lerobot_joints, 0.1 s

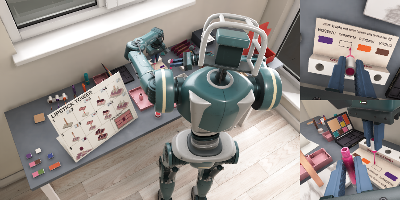R joints 65 17 -98 65 -9 30 -109, 516 106 138, 9 95 -29, 100 -9 0, 16. L joints 81 22 -105 54 -86 72 62, 587 203 97, -2 2 -100, -51 86 2, 16. Torso joints 479. Base. Camera -686 321 1366, 60 -5 -80, -4 -100 2
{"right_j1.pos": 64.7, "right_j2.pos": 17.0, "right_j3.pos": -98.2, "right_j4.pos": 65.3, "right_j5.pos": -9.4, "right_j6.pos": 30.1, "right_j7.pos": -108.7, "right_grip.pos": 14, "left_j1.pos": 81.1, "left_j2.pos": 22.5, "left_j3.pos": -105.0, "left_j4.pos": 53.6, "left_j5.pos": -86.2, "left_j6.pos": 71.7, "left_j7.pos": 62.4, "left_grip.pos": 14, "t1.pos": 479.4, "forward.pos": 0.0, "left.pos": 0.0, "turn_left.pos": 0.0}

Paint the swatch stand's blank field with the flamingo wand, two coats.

{"right_j1.pos": 64.7, "right_j2.pos": 16.9, "right_j3.pos": -98.2, "right_j4.pos": 65.0, "right_j5.pos": -9.3, "right_j6.pos": 30.3, "right_j7.pos": -108.7, "right_grip.pos": 0, "left_j1.pos": 80.5, "left_j2.pos": 21.8, "left_j3.pos": -104.6, "left_j4.pos": 52.7, "left_j5.pos": -86.0, "left_j6.pos": 70.6, "left_j7.pos": 62.2, "left_grip.pos": 0, "t1.pos": 479.1, "forward.pos": 0.2, "left.pos": 0.0, "turn_left.pos": 0.0}
